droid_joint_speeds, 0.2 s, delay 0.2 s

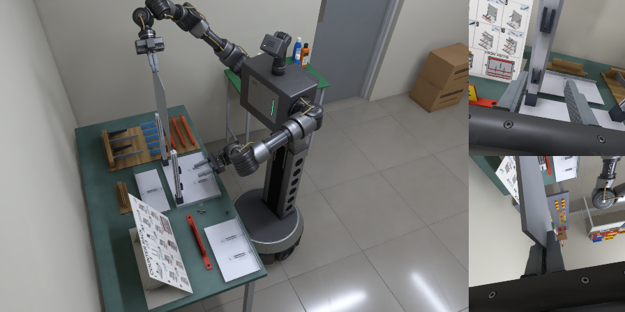R joints 141 23 -111 54 -71 65 70, 593 -167 1558, 21 67 -71, -96 28 -2, 3. L joints 83 3 -128 118 -33 -103 -24, 520 8 1050, 95 -25 -20, -25 -97 0, 52. Torso joints 860. Base. Camera 1158 1082 2428, -44 -55 -72, -80 60 3

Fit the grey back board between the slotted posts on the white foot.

[-0.13, 0.01, -0.04, -0.04, 0.05, -0.02, -0.10, 1.00, 0.00, 0.02, -0.01, 0.04, 0.00, -0.04, 0.01, 0.53, 0.001, 0.000, 0.000, 0.00]
